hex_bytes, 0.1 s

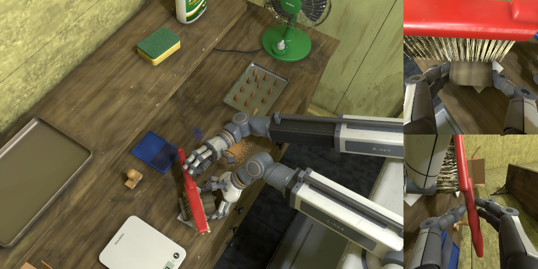R -31 1074 507, -71 3 -70, -9 -100 4, 16, tips 0 -17 144, 12 15 146, -12 18 147. L 30 1147 431, -57 81 -15, -27 -1 96, 69, tips 0 44 145, 12 -42 146, -12 -42 146. Camera 1171, 1 86 51, 100 -1 0

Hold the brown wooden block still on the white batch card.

8027E5801800800800FCE800800800800800800800800800800800800800800800934800800800800800800800800800
